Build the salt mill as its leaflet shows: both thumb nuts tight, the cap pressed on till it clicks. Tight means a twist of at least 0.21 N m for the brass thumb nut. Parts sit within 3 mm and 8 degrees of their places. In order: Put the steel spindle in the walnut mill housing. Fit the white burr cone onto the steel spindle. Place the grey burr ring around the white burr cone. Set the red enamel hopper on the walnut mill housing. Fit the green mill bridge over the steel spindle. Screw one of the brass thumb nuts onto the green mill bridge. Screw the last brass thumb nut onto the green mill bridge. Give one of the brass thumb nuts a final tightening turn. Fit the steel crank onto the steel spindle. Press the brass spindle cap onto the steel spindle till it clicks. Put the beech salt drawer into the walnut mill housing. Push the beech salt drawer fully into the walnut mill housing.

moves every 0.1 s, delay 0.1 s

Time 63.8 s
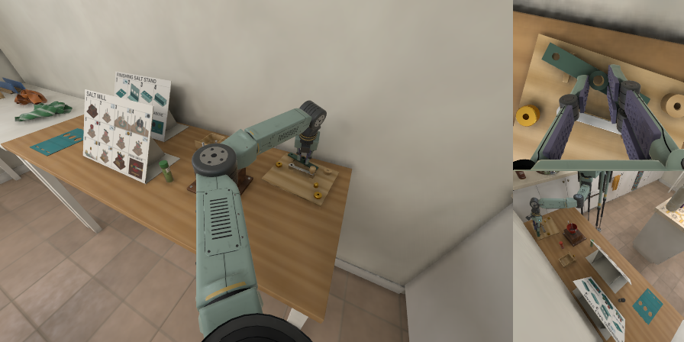C540 R552623418511593535596499471022e479571335

hold
hold
hold
R500495500
R499487500
R497475499
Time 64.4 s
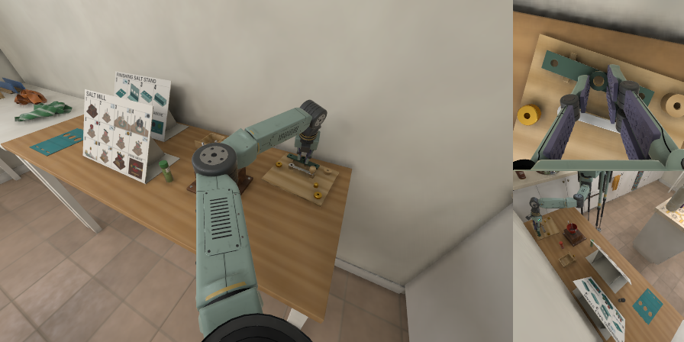C540 R552621417511593535596500471021e479570334

R492466497500499500500
R484462496500498500500
R475461494500497500500
R467465492499497499500
R462468490499496499500
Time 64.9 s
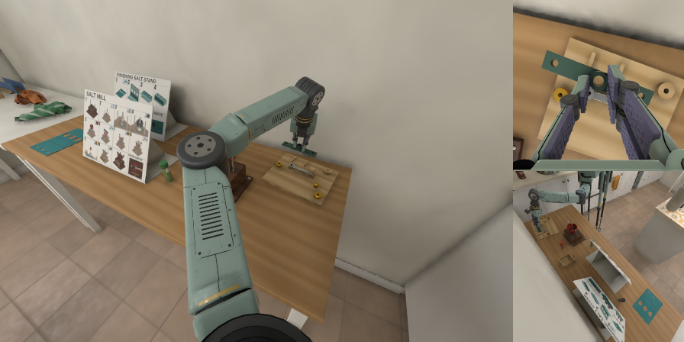C540 R542602415510593536597499475021e472561331

R458470489499496499500
R459471489499496499500e473490485
R459471490499496499500e474492484
R458471489499495500500
R458472489500495500500
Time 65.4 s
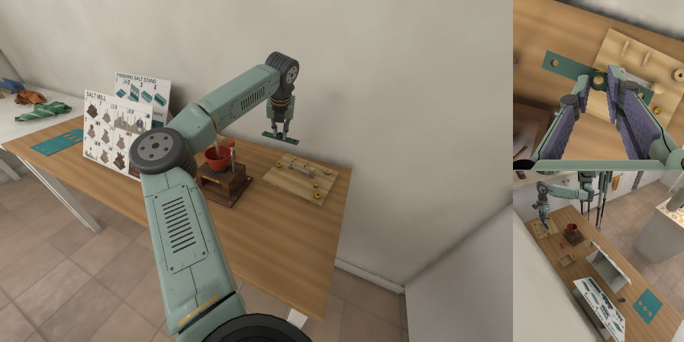C540 R519586409509593535598497483021e457555322

R457471488500495499500
R457473488499495499500
R457473488499495499500
R456476487499495500500
R455479485499495500500
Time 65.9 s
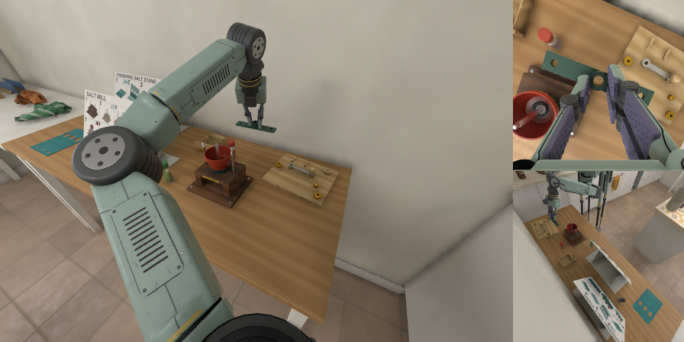C540 R496571402507593536600496492021e445549311

R455484482500495499500
R456491480500495499500
R458501479499495500500
R463510480499496501500
R472516484500496500500
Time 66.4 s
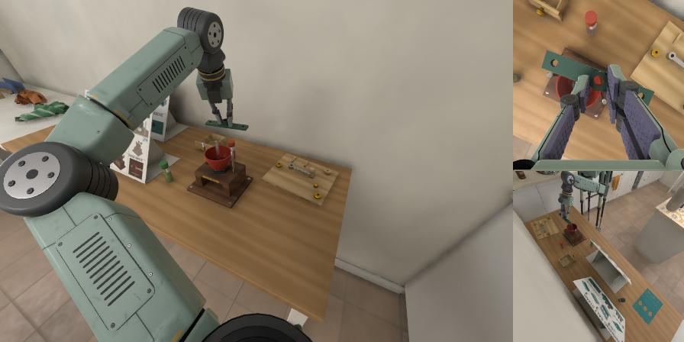C540 R473569392504593536600495501021e432549297

R482519488500497500500
R491516494
R496512498
R499506499
hold
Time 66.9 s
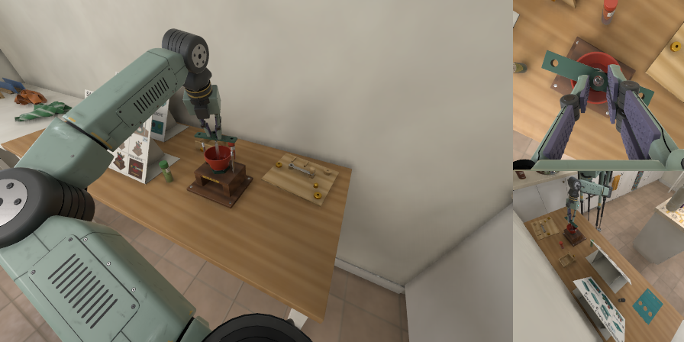C540 R467576389503593536600495503021e427553292

hold
hold
R500500501499502501500
R500500501499504501500
R500501500499505502500
R500501500499505502500
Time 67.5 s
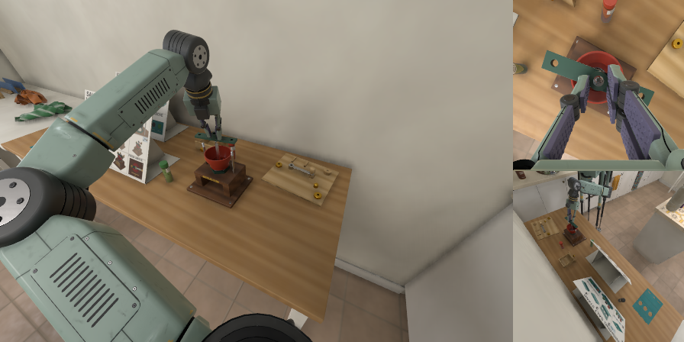C540 R467577389504594535600496500021e428553293

R500502500499506502500
R500503500499506502500
R500506500499504502500
R500508500499502502500
R501510500
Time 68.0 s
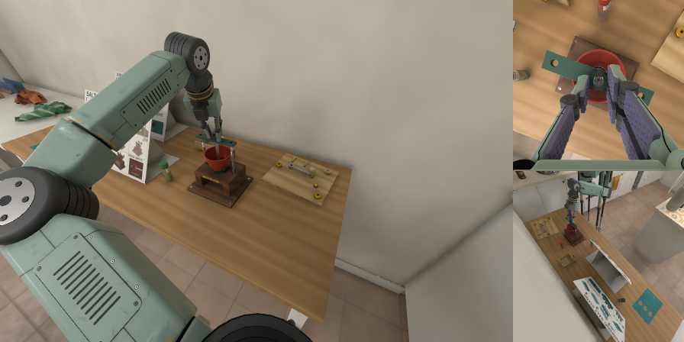C540 R467579389503594533600500491021e428554294

R501509500
R500507500
R500504500
hold
hold
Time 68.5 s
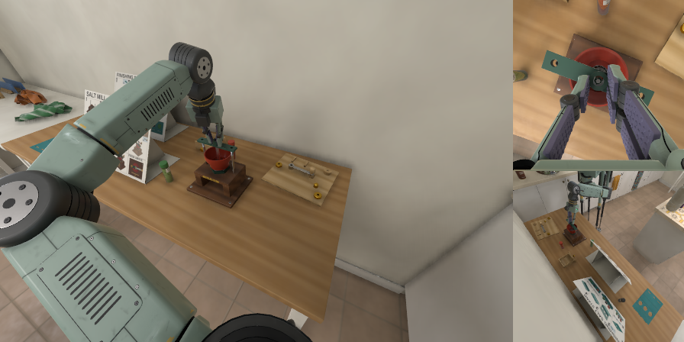C540 R468583389502595532600501490021e427556294

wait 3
R499500500500501500500
R499502500
R500503500501500499500
R500504500
R500505499
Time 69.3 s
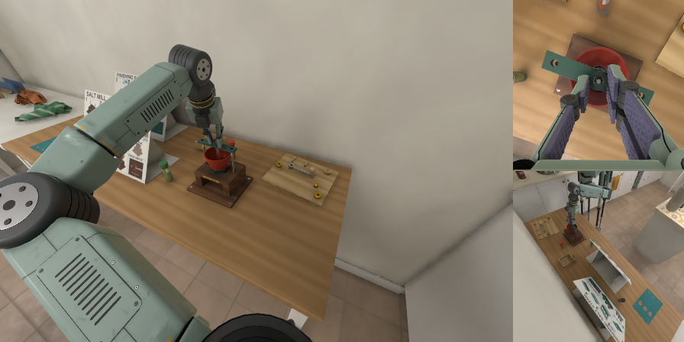C540 R468584389503594533599500490021e427557293

R500508500e498508501
R500510500
R500510500
R500509500
R500507500
